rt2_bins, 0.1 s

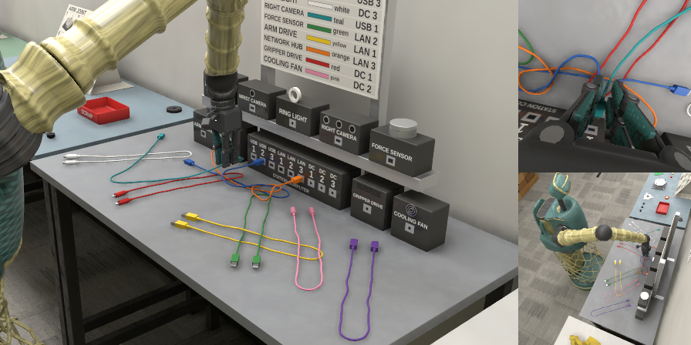R 786 -18 60, 8 0 -100, 11 99 1, 15. Camera -380 -1265 751, 66 64 -39, 70 -71 1

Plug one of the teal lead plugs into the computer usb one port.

0 128 128 128 128 128 128 254
